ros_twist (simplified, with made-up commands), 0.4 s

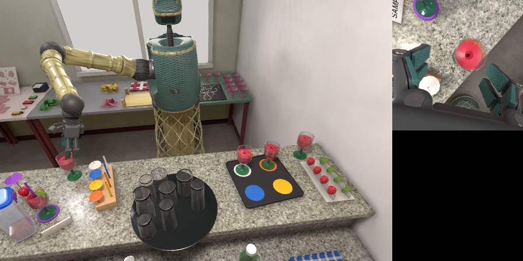R 770 -499 1279, 16 -33 -93, -90 -44 1, 97. Base. Camera 1573 9 1954, -79 7 -61, 11 99 -2

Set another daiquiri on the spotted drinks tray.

twist: {linear: {x: -0.010, y: -0.107, z: -0.027}, angular: {x: -0.02, y: -0.02, z: -0.04}}
gripper: {position: 0.097}
cmd_vel: {linear: {x: 0.000, y: 0.000}, angular: {z: 0.000}}
